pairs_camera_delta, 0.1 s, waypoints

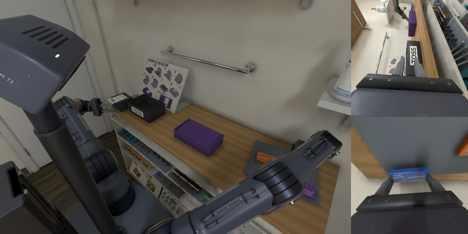R 583 171 790, 31 37 88, -87 -26 41, 89. L -404 -51 1084, 99 12 -10, -4 81 59, 25. Base. Camera 1433, -3 -82 -58

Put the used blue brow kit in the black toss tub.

R: position x=-125 y=-43 z=-20 rotation rx=+0.2 ry=+0.4 rz=+0.3 grip=-10 | L: position x=+0 y=+0 z=+0 | base forward=+0 left=+0 turn_left=+0.0
